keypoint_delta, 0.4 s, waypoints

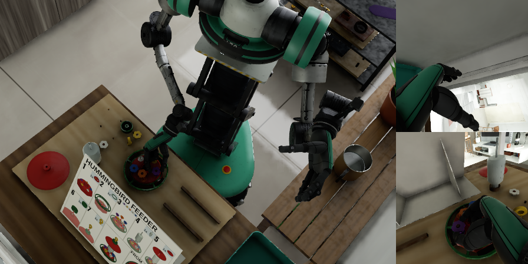R 6 1550 610, 9 66 -74, -99 -1 -12, 14, tips 15 27 124, 15 67 125, 6 45 62, -10 43 56, -22 42 51. L 313 955 378, -87 -10 -48, -43 -31 85, 96, tips 15 12 123, 21 -106 124, 4 -106 125, -13 -107 122, -28 -104 102. Base. Camera 1628, 9 89 44, 100 -10 0

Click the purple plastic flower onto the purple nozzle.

R501508500486500499513500502t502516496i503484495m500499501r500500500l500500500 L500500500
